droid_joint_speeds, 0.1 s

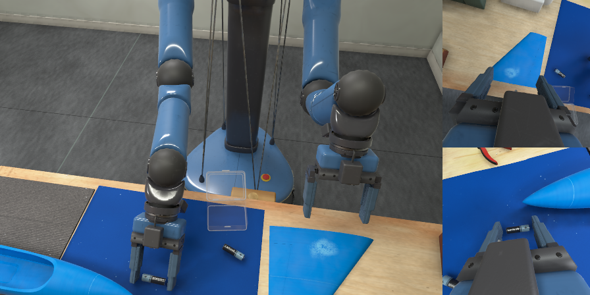R joints -12 62 39 -11 -57 16, 882 -88 22, 71 -2 -71, -3 -100 0, 65. L joints 2 59 80 0 -110 0, 752 244 146, 47 2 -88, 5 -100 0, 94. Torso joints 545. Camera 1119 84 702, -66 -10 -74, -16 99 0

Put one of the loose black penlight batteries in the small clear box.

[0.00, 0.02, -0.06, 0.00, 0.04, 0.01, 0.63, 0.00, 0.00, 0.00, 0.00, 0.00, 0.00, 0.00, 0.000]
